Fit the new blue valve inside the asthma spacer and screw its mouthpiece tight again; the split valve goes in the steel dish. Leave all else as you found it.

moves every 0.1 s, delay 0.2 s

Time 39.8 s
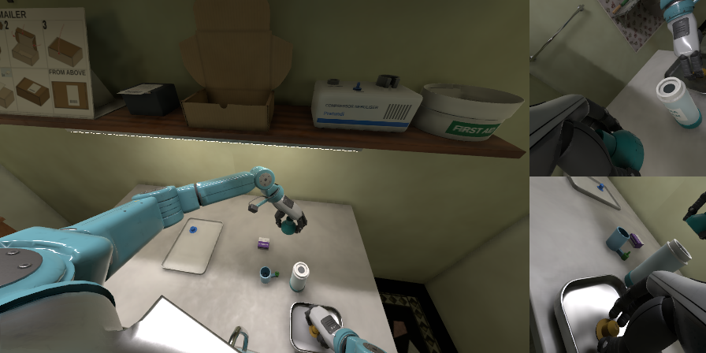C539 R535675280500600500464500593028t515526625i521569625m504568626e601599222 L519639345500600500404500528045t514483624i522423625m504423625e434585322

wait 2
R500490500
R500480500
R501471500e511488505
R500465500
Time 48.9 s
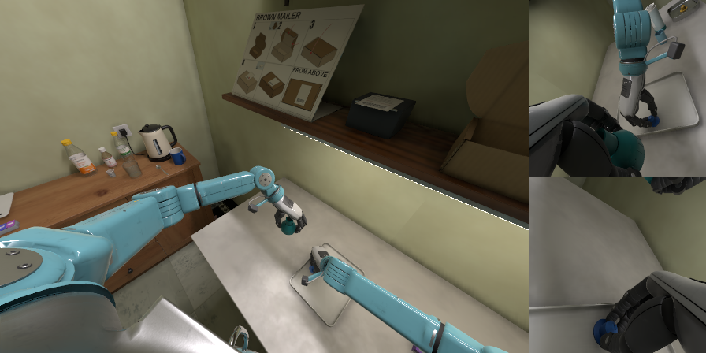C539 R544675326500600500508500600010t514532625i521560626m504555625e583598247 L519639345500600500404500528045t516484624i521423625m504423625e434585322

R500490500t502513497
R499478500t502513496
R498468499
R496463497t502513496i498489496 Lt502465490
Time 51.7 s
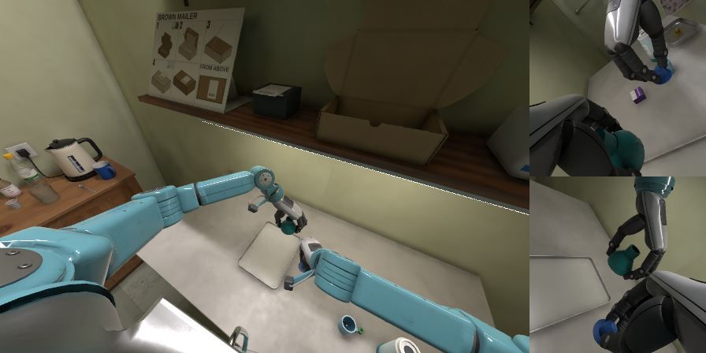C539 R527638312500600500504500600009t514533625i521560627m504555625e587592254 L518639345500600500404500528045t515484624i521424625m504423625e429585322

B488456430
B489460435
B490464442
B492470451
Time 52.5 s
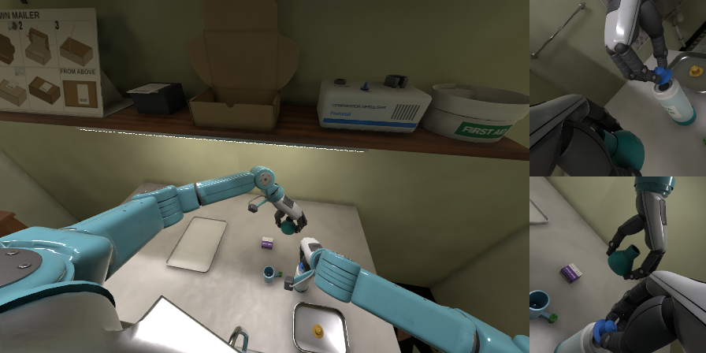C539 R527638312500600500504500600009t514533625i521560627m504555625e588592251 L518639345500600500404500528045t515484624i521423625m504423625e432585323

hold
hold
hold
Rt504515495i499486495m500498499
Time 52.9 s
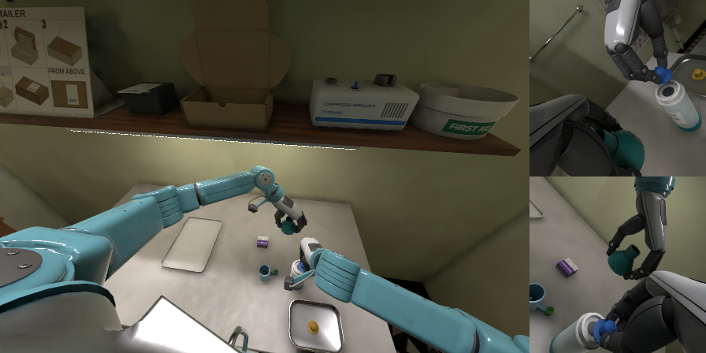C539 R528639312500600500504500600009t514533625i521560627m504555625e590592249 L519639345500600500404500528045t515484624i521424625m504423625e434585322

hold
hold
R498504503
R497508505500499500500
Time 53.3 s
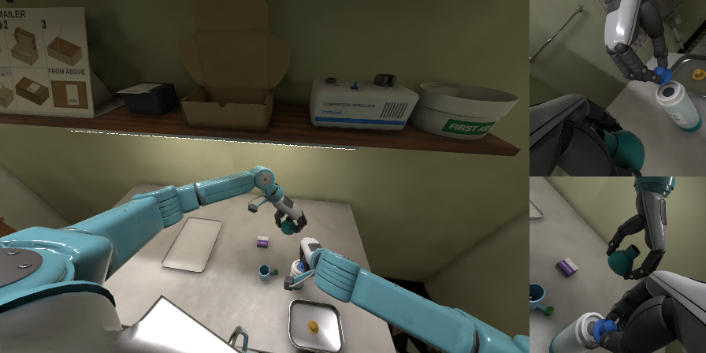C539 R527639312500600500504500600009t515533625i521560627m504555625e590592250 L518639345500600500404500528045t515484624i521424625m504423625e434585322

R496509506
R496509506
R498508504
R499507502
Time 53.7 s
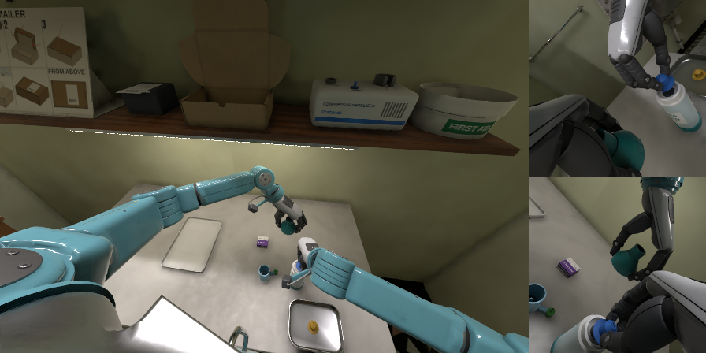C539 R526641314500600500503500600009t515533625i521560627m504555625e588593250 L518639345500600500404500528045t515484624i521424625m504423625e434585322

R500507500t502514496i499487495m500499500
R500507500
R500504500
hold
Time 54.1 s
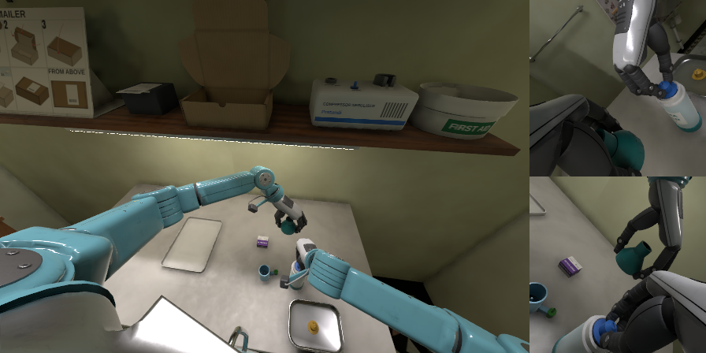C539 R526645315500600500503500600010t515533625i521560626m504555625e587594250 L518639345500600500404500528045t515484624i521424625m504423625e434585322

hold
Rt502511497i500490497
Rt501504499i500497499m500499500
Rt500499500i500501500m500501500
Rt500499500i499501500m500502500
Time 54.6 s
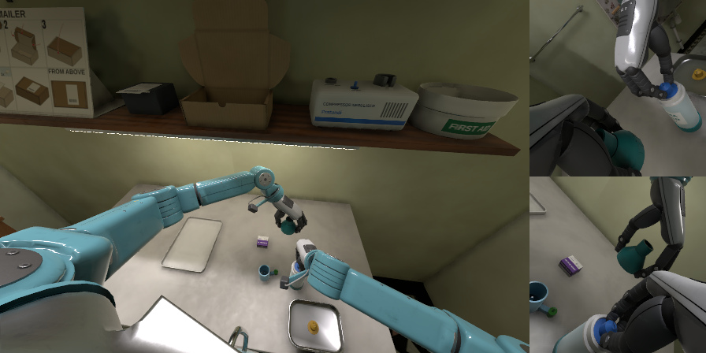C539 R526645315500600500503500600010t515533625i521560626m504555625e587594250 L518639345500600500404500528045t515484624i521424625m504423625e434585322

Rt500498500i499501500m500502500
Rt500498500i500502500m500503500
Rt500495500i500506500m500507500
Rt500496500i500504499m500508500
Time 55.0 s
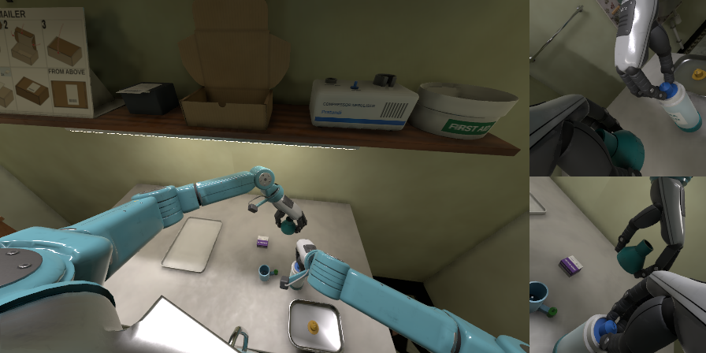C539 R526645315500600500503500600013t515531625i521562627m504556625e587594250 L518639345500600500404500528045t515484624i521424625m504423625e434585322

Rt500499500i500502499
Rt501502500i500499499
Rt501500500i500501500m500502500
R502497500500500502500t500494500i500507500m500507500
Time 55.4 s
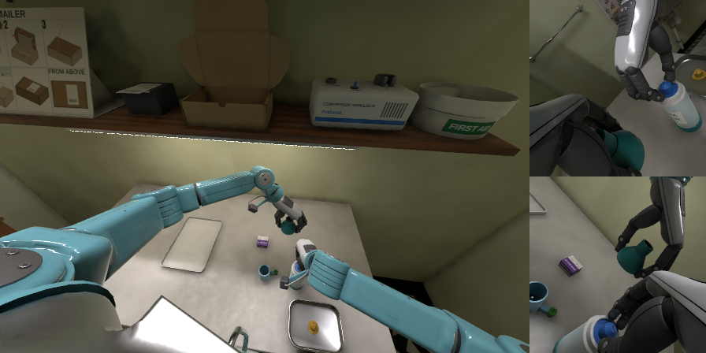C539 R526645315500600500503500600024t514527625i521566626m504564625e587594250 L518639345500600500404500528045t515484624i521424625m504423625e434585322

R505494500500500505500t500488500i500512500m500513500
R512497499500500511500t500484500i500515500m500516500
R518502499500501518500t500485500i500514500m500514500
R519508498501502523500
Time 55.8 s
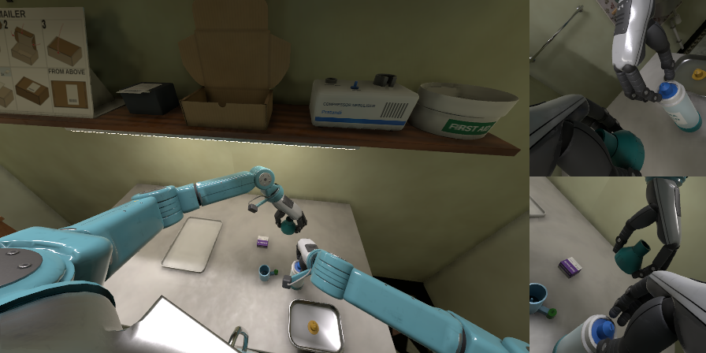C539 R527644315497600500504500600035t515522625i521572626m504572626e588594249 L519639345500600500404500528045t515484624i521424625m504423625e434585322

R516512498502502526500e523502468
R513515498502503526500e518501471
R511516499501503526500
R508517499502503527500
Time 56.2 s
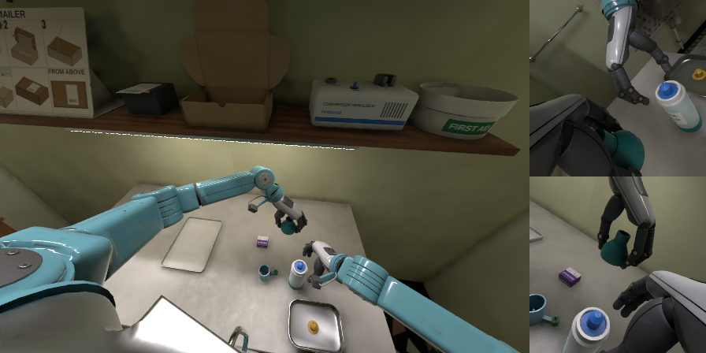C539 R532646315471596501505500600062t515508625i521586626m504585626e598594237 L518639345500600500404500528045t515484624i521424625m504423625e434585322

R505518499503503527500 L500500499500499500500
R499519499503503526500 L502500493500493500500
R496520501503505525500 L503501486500485500500
R495522502503506525500e489491532 L505501479500478500500
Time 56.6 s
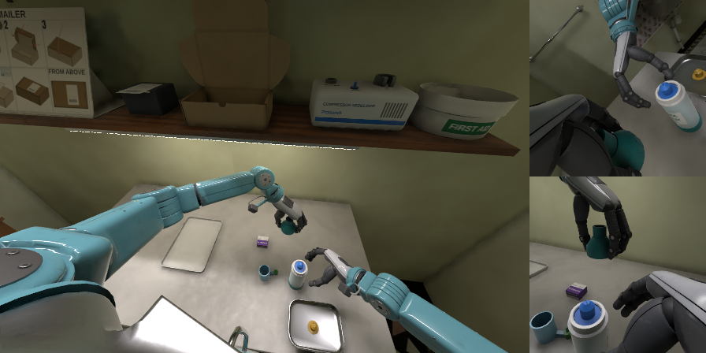C539 R535652314437578506509500600064t515507625i521586626m504586626e602594230 L519639345500600500404500528045t515484624i521424625m504423625e433585322

R494522502503505525500 L506501474500473500500
R486521500503503523500 L507501471500470500500
R481519501503503519500 L507501470500468500500
R475516502501502512500 L508500470500468499500
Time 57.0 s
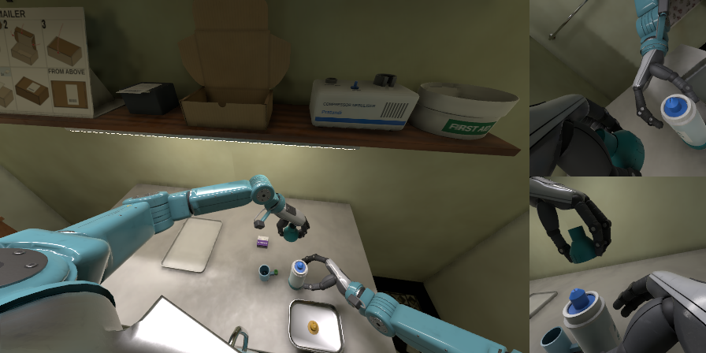C539 R532661315412546514516500599064t515507625i521586626m504586626e598592241 L520639337499600500400499499045t515484624i521424625m504423625e428587319

R472512504500501505500i500498500m500498500 L508500472500468499500
R474509505500501501500t500505500i500493500m500492500 L508500474500470500500
R478507504t500509500i500489500m500488500 L507501475500472500500
R487504503t500509500i500488500m500488500 L505500480500477500500
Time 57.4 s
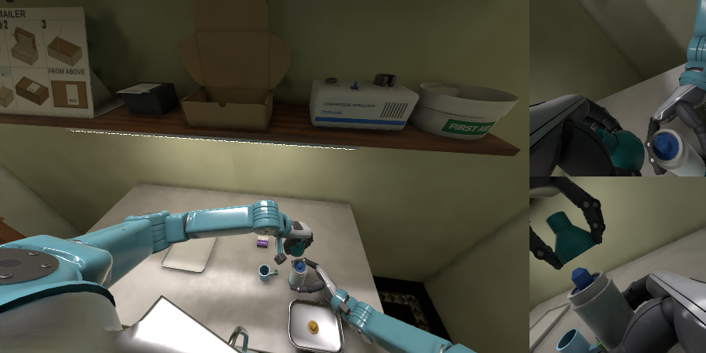C539 R523667316405528517518501598064t515507625i521586626m504586626e583601245 L523639326500600500409500460045t515484624i521424625m504423625e429597311

Rt500502500i500495500m500494500 L504500485500484500500
Rt500503500i500494500m500494500 L503500492501492500500
R500500500t500504500i500494500m500494500 L501501497501497501500
Ri500494500m500494500
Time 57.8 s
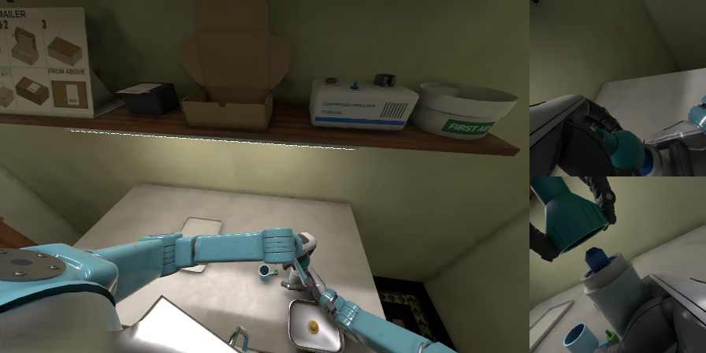C539 R516669317406528518519501598043t515515625i521574626m504572626e577603246 L526639316501600499431500427045t515484624i521424625m504423625e436605303

Rt500506500i500494500m500494500
Rt500507500i500494500m500494500
Rt500507500i500494500m500494500
Rt500507499i500498499m500494499
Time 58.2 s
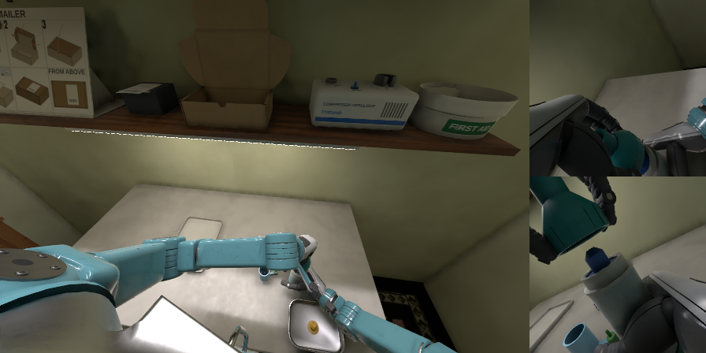C539 R516669317406528518519501598032t515519625i521567626m504565626e577603246 L526639315500600500433500426045t515484624i521424625m504423625e438606302

Rt500501499m500494499
Rm500494500
Ri500501500
Rm500495500
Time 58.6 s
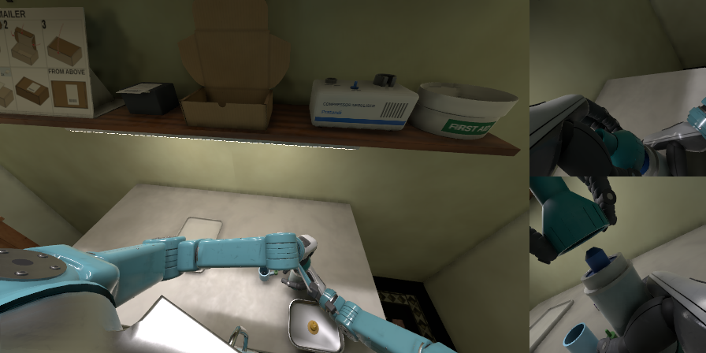C539 R516669317406528518519501598019t515526624i521563625m504558625e577603246 L526639315500600500433500426045t515484624i521424625m504423625e438606303

Rt501507499i500498500m500499499
Rt502521495i499488497m501495497
Rt503533488i499480493m501491495
Rt503531487i499479491m501491495
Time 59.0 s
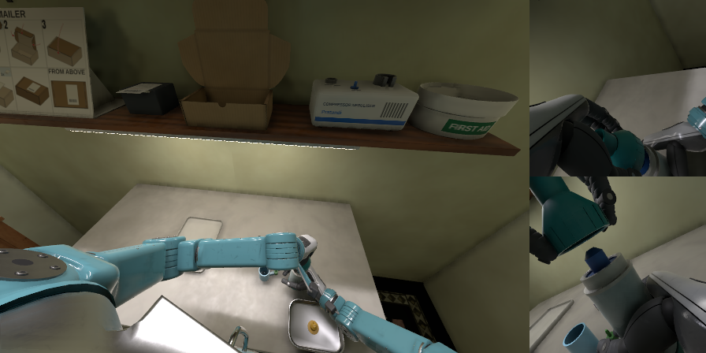C539 R516669317406528518519501598017t515526624i521563625m504552625e577603246 L526639315500600500433500426045t515484624i521424625m504423625e437606303

hold
Rt503523490i500486494
hold
Ri499488496
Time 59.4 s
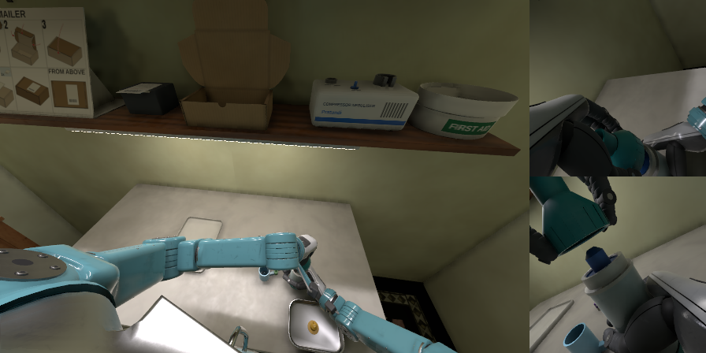C539 R516669317406528518519501598000t516538620i520555621m505546621e577603246 L526639315500600500433500426045t515484624i521424625m504423625e437606303

Li498521495m502513496
L500501500
L500506500
L500513499t502464490i499522495
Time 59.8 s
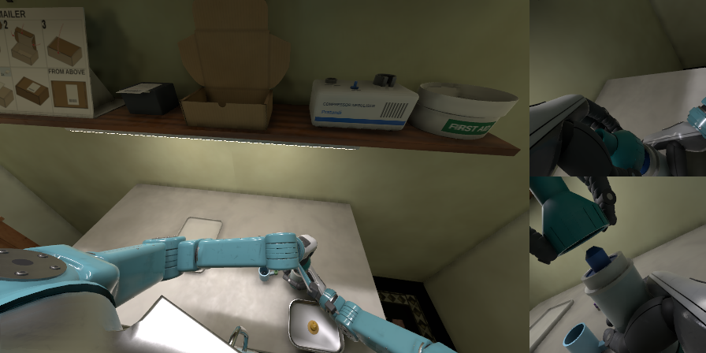C539 R516669317406528518519501598000t516537620i521555622m505546621e577603246 L526639315500600500433500426045t515484624i521423625m504423625e437606303

L500515499
L500513499500499500500
L500510500500490500500
L500508500500479500500
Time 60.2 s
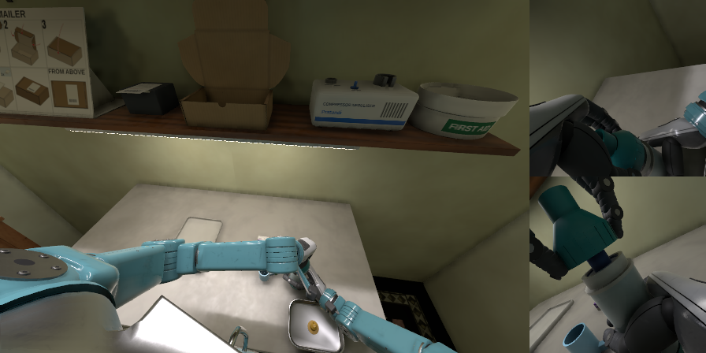C539 R516669317406528518519501598000t516537620i520555622m505546621e577603246 L526644315500600500433500426045t515484624i520423625m505423625e437607301

L500506500500472500500
L500505500500471500500
L500503499500471500500
L499503500500474501500t507464489m500515496e523506486
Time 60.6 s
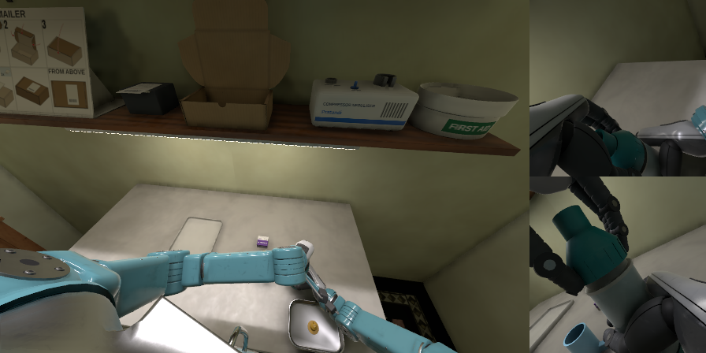C539 R516669317406528518519501598000t516537620i520555622m505546621e577603246 L526647315500600500454500411046t515484624i520423625m505423625e442611295

L498503500500492501500t512464490
L498503500500514501500t516465490
L497503501499534501500
L498503500499548501500t515465490i498520495m500515496e460481532
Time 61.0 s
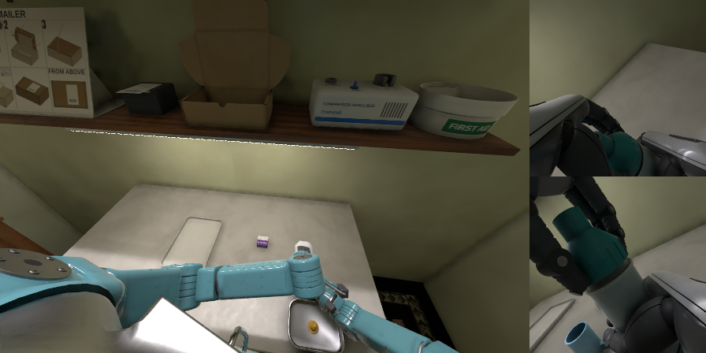C539 R515669317405528517518502598000t515537620i520555622m505546621e577603246 L526647315501600501481501402045t505483623i521425625m506422625e449613290

L498503500499555501500
L499503499499558501500t503464489i500522495
L499503498499558500500t499464489
Rt502523491m500496497 L498503498499557500500
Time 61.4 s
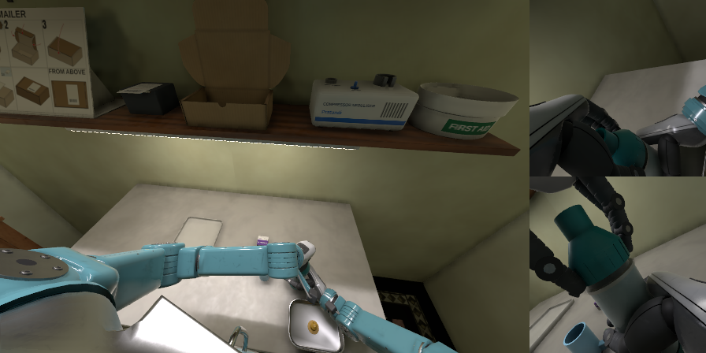C539 R516669317406528518519502598000t516537620i520555622m505545621e577603246 L526648315500600501427500431045t521484624i519423625m505424624e435606302

L498503499498554500500
L498503500498550500500t499464489i500523495e513466530
L498503500499548500500
L499503500500549500500
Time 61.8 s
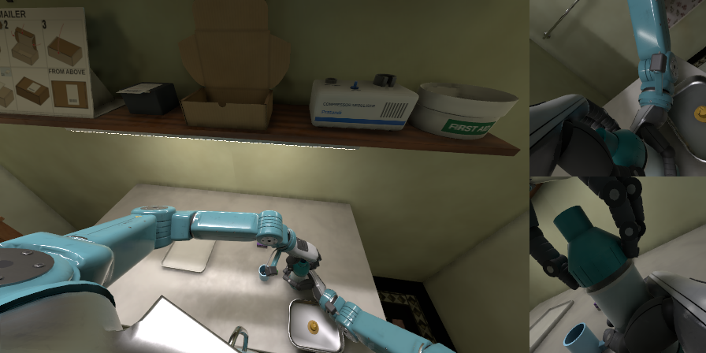C539 R516669317406527518520501598000t516537620i520554622m506545620e577603245 L526648315500600501400500506045t520484624i519423625m505424624e431592317

L499503500499551500500
L499502500499554501500t498464489
L499502500500557501500
L500502500500558500500
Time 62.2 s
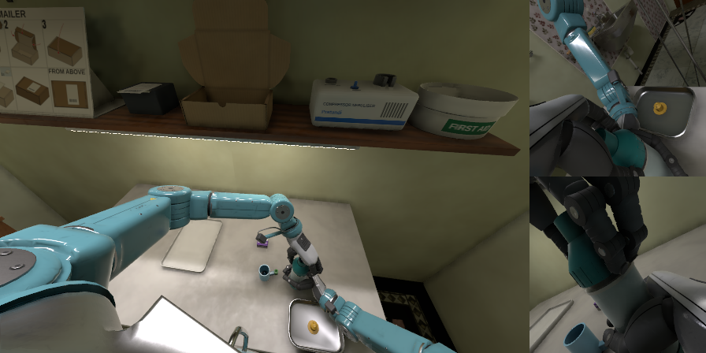C539 R516669317406528518520502598000t516537620i520554622m506545620e577603246 L526648315500600501422500563045t519484624i520423625m505424624e442584323

L500502500500557500500
L500502500500557500500e557486487
L500502500500558501500
L500502500500558501500
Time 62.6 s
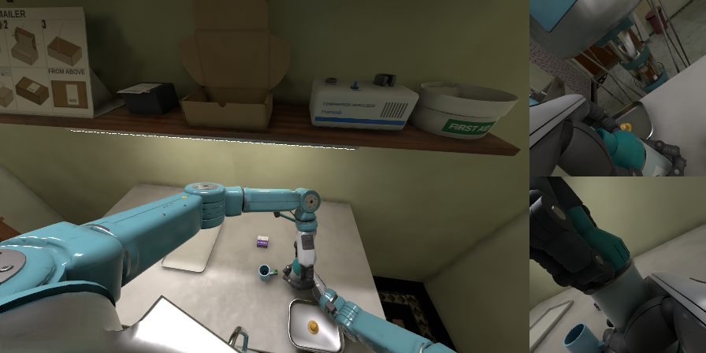C539 R516669317406527518520502598000t516537620i520554622m506545620e577603245 L526648315501600500492500600045t517484624i520423625m505423625e465581321

L500502499500558500500
L500502499500558500500
L500502500500551500500t499476495i500515497m500509498e515492494
L500502500500530501500t500494500i500504500m500502500
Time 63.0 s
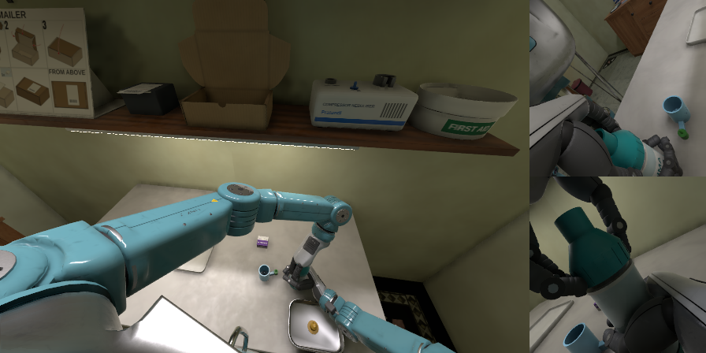C539 R516669317406527518520501598000t516537620i520554622m506545620e577603246 L526648315500600500575500566045t517484624i520423625m505424625e483577315

Lt500501500i500499500m500499500
Lt500501500i500498500m500498500
Lt500501500i500498500m500498500
Lt500501500i500498500m500498500
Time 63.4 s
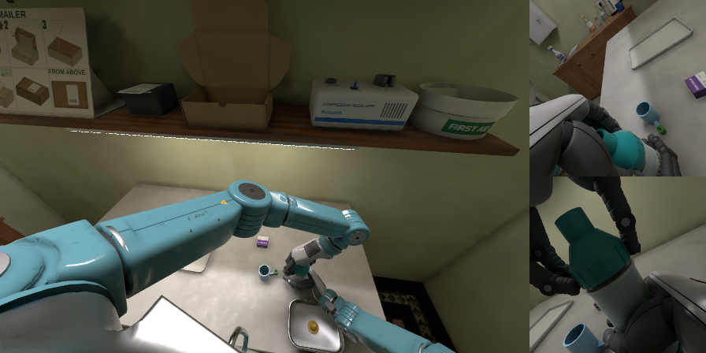C539 R516669317406527518520501598000t516537620i520554622m506545620e577603245 L526648315500600500597500525048t517486625i520423626m505423625e487574313

Lt499507499i500494500m500494500
Li500493500m500494500
Lt499504500i501497500m500496500
Lt499500500
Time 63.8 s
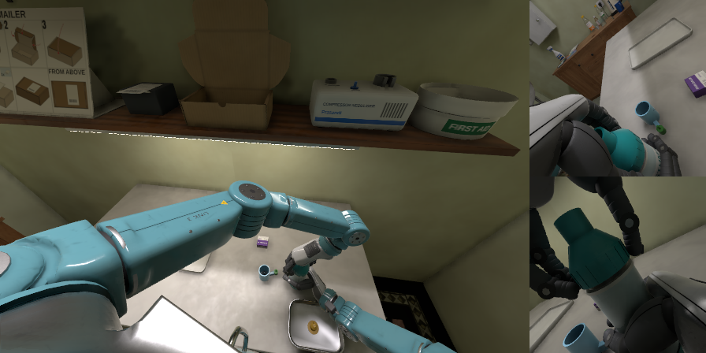C539 R516669317406528518519501598000t515537620i520554622m506545620e577603246 L526649315500600500597500525055t517489624i520419626m505419625e487575313

L500499500500493499500t499502501i501497500m500497501
L500498500500472499500t499502500
L499497500500451500500
L499498500500442500500e477507513
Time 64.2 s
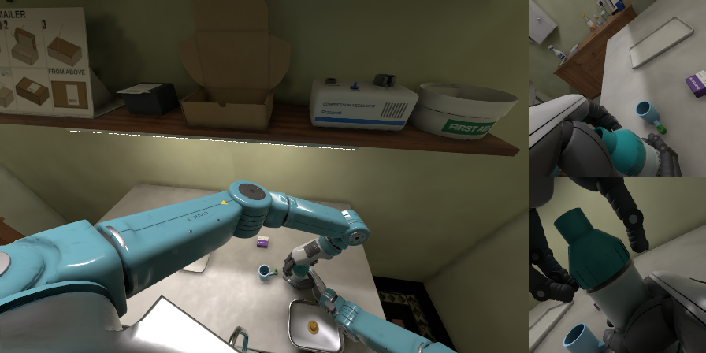C539 R516669317406528518519501598000t515537620i520554622m506545620e577603246 L526648315500600500596500528063t516493624i521415626m505415625e487575313

L499500500500441500500
L500500500499441500500
L500500500499440499500t500499500e447512517
L500500500500440499500
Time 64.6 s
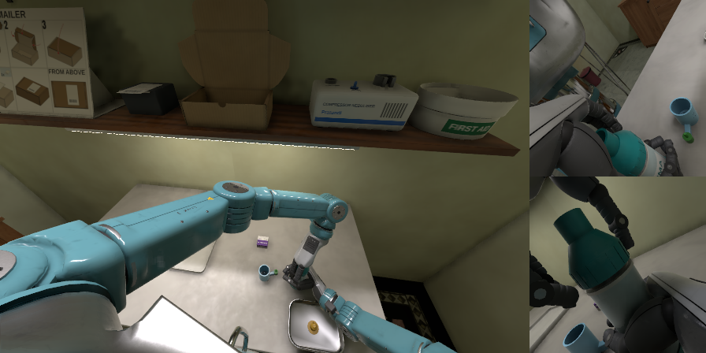C539 R516669317406528518519501598000t515537620i520554622m506545620e577603246 L526648315500600501549499587067t515495624i521412626m505413626e477578318

L499500499500441500500
L500500499500441499500e441509504
L500500499500441499500
L500500499499443499500e452509494
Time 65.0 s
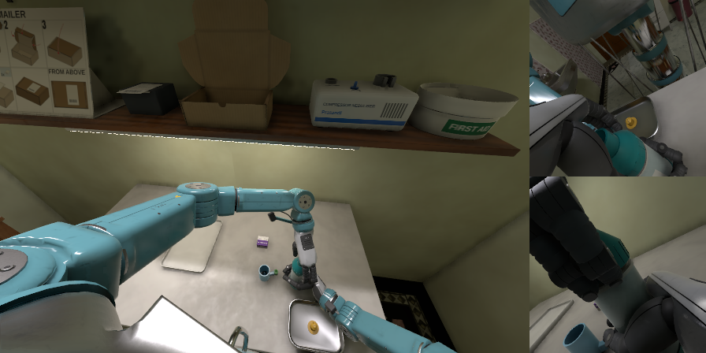C539 R516669317406528518519501598000t515537620i520554622m506545620e577603246 L526648315499600501464499593067t515494624i521412626m505413626e454583323

L501500497499446498500e461525479
L501500498500447498500e470538467
L500500499501447499500
L501500500501446500500
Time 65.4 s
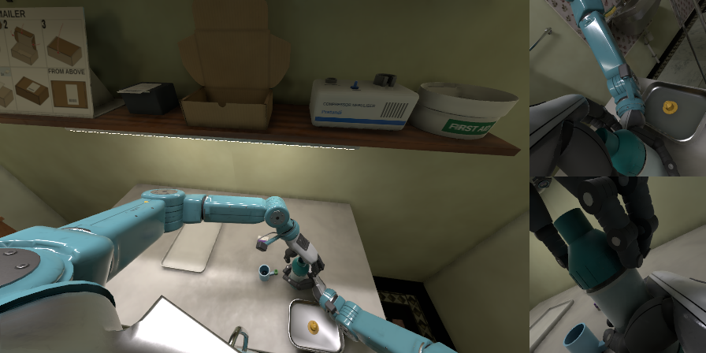C539 R516669317406528518519502598000t515537620i520554622m506545620e577603245 L526648314499600500407499536067t515494624i521412626m505413626e435588320

L502499500501443500500e507537459
L502499500502441500500
L501499500502440500500t500498500m500501499
L501499500502440500500
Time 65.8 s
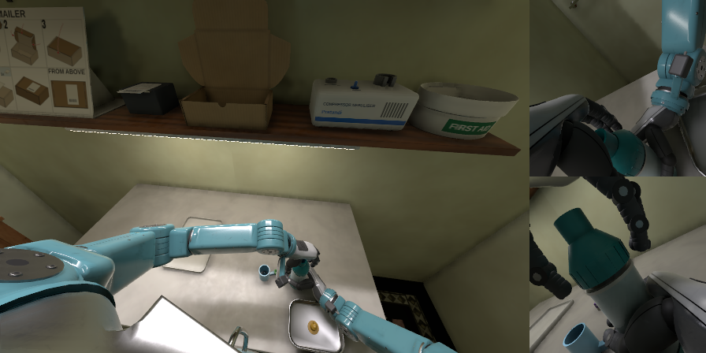C539 R516669317406528518519501598000t515537620i520554622m506545620e577603245 L526648314499600498409499459067t515494624i521412626m505413626e431603305

L501500500501440500500t500490500i500505500m500503499e550519461
L501499499501457501500t500496500i500502500m500503500
L500499499501481501500t500493500i500507499m500508500
L500499499t500490500i500511500m500512501
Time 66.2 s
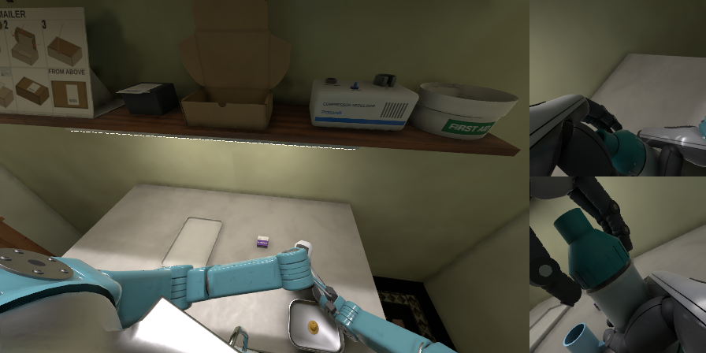C539 R516669317406528518519501598000t515537620i520554622m506545620e577603246 L526648315501600499473499404062t515491624i521413626m505414625e447615287

Lt500490500i500512500m500511500
Lt500493500i500503500m500500499
L501500499t501478496i499511498m500504498
Lt503465490i499519496m500509497
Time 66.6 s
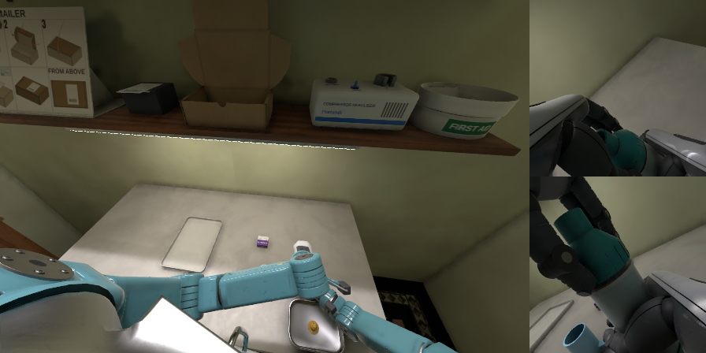C539 R516669317406528518519502598000t515537620i520554622m506545620e578603245 L526647315500600499490499401048t515485625i521421626m504422626e452615284

Lt503465489i499522495m500512497
L500500500500517500500t503463488i499526494m500516496
L500500500500541500500
L499500501500556500500i499526493e453483537
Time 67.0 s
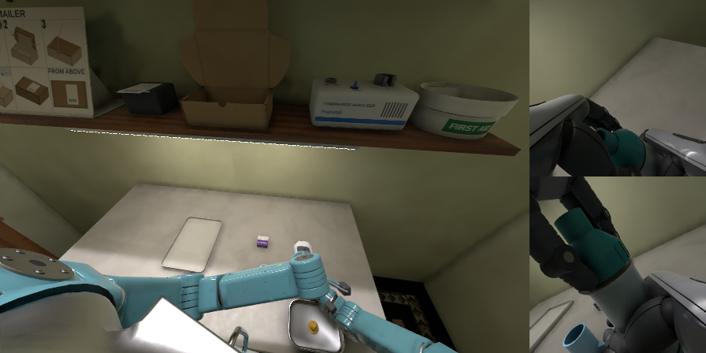C539 R516669317406528518519502598000t515537620i520554622m506545620e577603245 L526647315500600500489500401045t515482624i522421626m504421625e452615284

L499500500500560500500
L499500500500560500500
L500500499499560499500
L499500500499558499500i499524494m501514496
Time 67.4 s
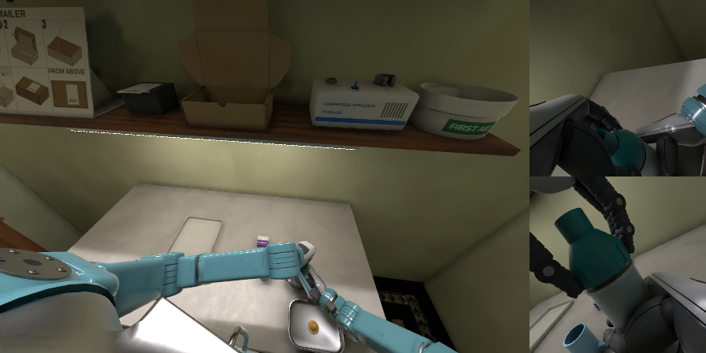C539 R516669317406528518519502598000t515537620i520554622m506545620e577603245 L526648314499600500427500431045t515482625i522423625m503423625e436609297

L499500501499554499500
L500500501499552500500
L500500500499552500500e525475525
L500500500499553500500
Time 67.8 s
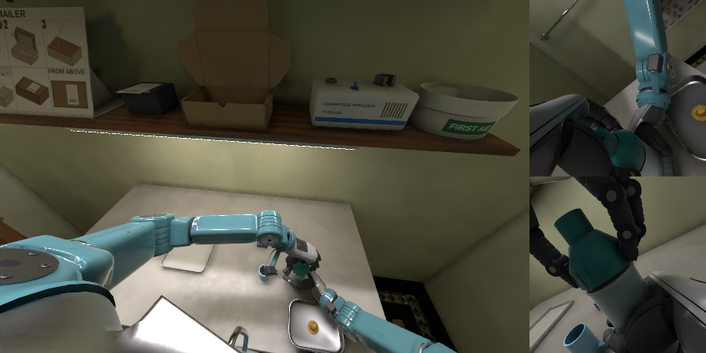C539 R516669317406528518519501598000t515537620i520554622m506545620e577603245 L526648314499600501400499508045t515483625i522423625m503423625e431595314

L500500500499556500500t504464489m501513497
L500500500499558500500
Rt502523491m499495498 L501500500499560500500
L501500499499560500500e562483497
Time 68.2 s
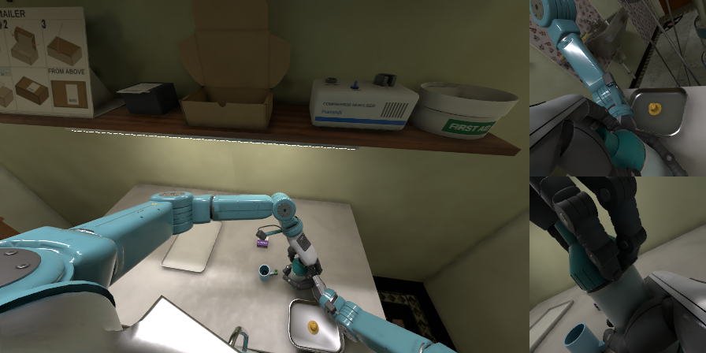C539 R516669317406528518519501598000t515537620i520554622m506545620e577603245 L525648315500600501435499576045t515483625i522423625m503423625e444587321

Rm499497498 L500500499499560501500
Rm500499499 L500500499500560501500t503464489i498523495
Rm500500501 L500500499500560501500
L500500499500560501500e539488483
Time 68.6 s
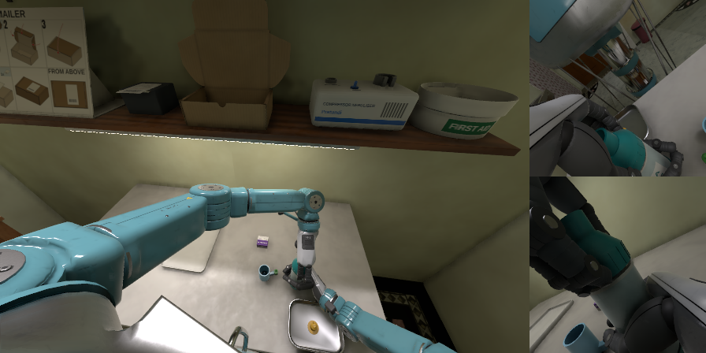C539 R516669317406528518519501598000t515537620i520554621m505544620e577603245 L526648315501600500515500599045t515483625i522423625m504423625e468581320

L500500499500561501500
Rm500497498 L500500499501555501500t502475494i499516497m501509498
L500500499501534501500t500493499i500505499m500503499
Lt500501500i500499500m500499500
